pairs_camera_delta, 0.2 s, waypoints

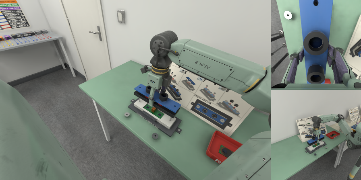R 92 41 516, 0 76 65, 67 -48 57, 53. Base. Camera 476, 0 -76 -65

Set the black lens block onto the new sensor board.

position x=+0 y=+6 z=+6 rotation rx=+0.0 ry=+0.0 rz=-0.1 grip=-8 | base forward=+0 left=+1 turn_left=+0.0
